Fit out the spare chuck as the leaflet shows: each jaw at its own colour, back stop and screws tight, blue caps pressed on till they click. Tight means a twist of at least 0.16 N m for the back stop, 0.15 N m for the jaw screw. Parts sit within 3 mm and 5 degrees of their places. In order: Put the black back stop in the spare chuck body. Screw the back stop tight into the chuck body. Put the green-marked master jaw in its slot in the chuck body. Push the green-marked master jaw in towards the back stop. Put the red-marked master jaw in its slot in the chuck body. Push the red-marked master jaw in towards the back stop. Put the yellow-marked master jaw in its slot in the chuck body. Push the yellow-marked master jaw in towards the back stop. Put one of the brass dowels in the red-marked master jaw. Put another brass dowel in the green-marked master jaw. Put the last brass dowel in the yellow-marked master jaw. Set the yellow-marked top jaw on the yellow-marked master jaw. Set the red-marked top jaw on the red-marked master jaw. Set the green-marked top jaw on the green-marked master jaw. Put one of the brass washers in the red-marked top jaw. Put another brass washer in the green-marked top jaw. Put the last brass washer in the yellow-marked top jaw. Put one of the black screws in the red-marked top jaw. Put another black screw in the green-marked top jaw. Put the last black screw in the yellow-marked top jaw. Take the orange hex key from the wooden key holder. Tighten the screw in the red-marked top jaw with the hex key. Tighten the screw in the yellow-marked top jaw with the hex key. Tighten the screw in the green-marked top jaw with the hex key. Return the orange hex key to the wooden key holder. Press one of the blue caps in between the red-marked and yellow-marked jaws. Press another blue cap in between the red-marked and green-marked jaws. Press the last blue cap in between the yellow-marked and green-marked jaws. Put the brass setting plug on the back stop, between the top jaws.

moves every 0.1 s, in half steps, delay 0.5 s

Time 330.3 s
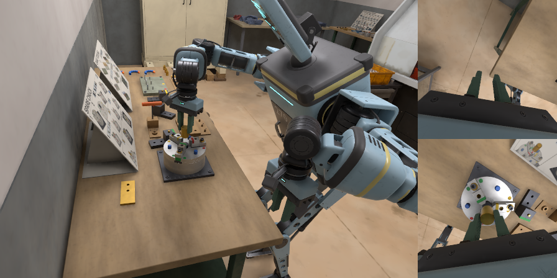C532 R488627465500600500415500552028e498576541 L551622364500600499452500588026e623588345

R502526500
R502528500
R500522500
R500520500
R500518500
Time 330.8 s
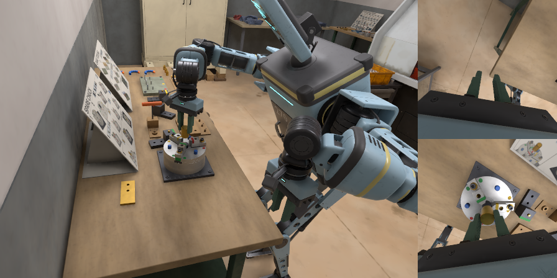C532 R488627465500600500415500552028e498576541 L551622364500600499452500588026e623588345

R500510500
hold
hold
R500502500500500500513
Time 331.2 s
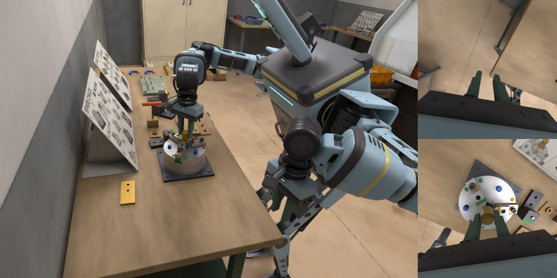C532 R488633465500600500415500552028e498579541 L551622364500600499452500588026e623588345

hold
hold
hold
hold
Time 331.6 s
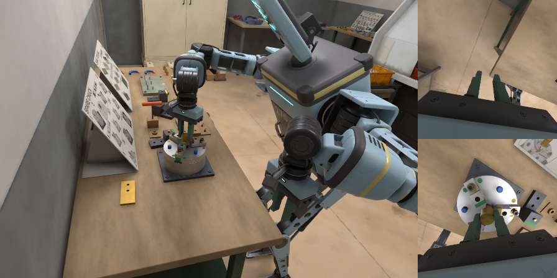C532 R488635465500600500415500552028e497580541 L551622364500600499452500588026e623588345

hold
R500484500
R500466500e502476500
R500454498e506470497
R499448496e506470491
R495438493
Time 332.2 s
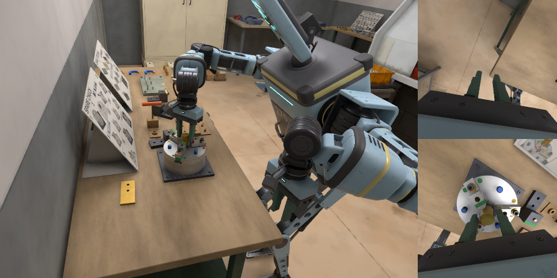C532 R488635465500600500415500552041e497580541 L551622364500600499452500588026e623588345

R492434491
R494442491
R497460492
R497480496
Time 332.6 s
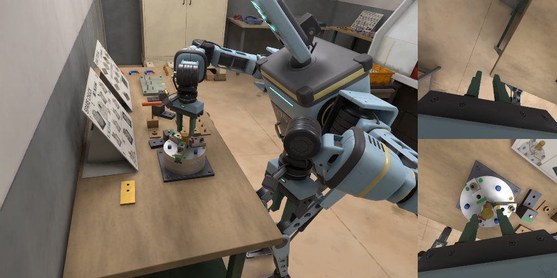C532 R488628465500600500415500552041e498577541 L551622364500600499452500588026e623589345

hold
hold
hold
hold
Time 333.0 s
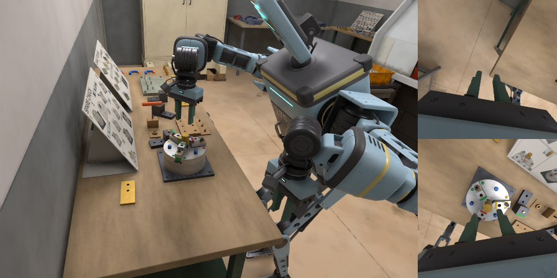C532 R487615463500600500415500552041e500571538 L551622364500600499452500588026e623589345

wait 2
R500502524500500500539
R501504551
R502506581e494500580
R504508601e499498600
R505508611
R506510613
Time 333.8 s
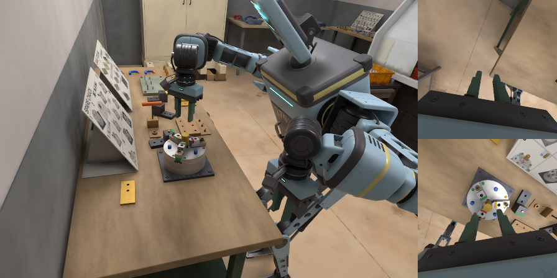C532 R486613463500600500415500552041e500569537 L551622364500600499452500588026e623589345

R504508613
R504510613
R504508613e534514602
R504508615e542516598
